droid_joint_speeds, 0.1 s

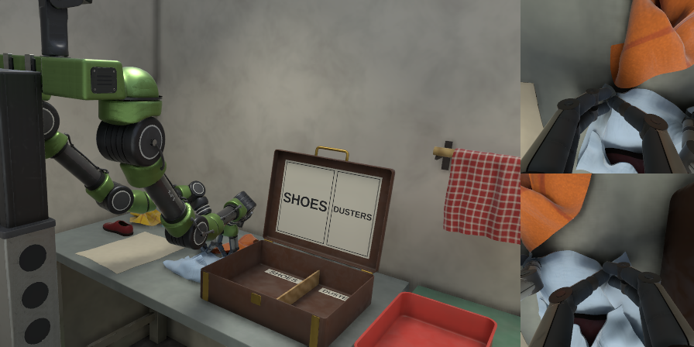R joints -9 32 63 39 -88 100, 656 -61 821, 1 0 -100, -1 -100 0, 0, tips 0 -6 143, 12 3 144, -12 7 145. L joints -9 36 54 40 -84 96, 673 60 808, 0 0 -100, 0 -100 0, 0, tips 0 10 145, 12 -2 146, -12 -2 146. Torso joints 608. Base. Camera -602 -1075 1532, 80 56 -23, 58 -81 5

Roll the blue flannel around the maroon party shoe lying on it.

[-0.02, -0.18, 0.41, -0.03, -0.03, 0.08, 1.00, 0.000, 0.000, 0.000, 0.000, 0.000, 0.000, 0.000, 0.000, 0.000, -0.02, -0.24, 0.57, -0.05, -0.11, 0.13, 1.00, 0.000, 0.000, 0.000, 0.000, 0.000, 0.000, 0.000, 0.000, 0.000, 0.001, 0.000, 0.000, 0.00]
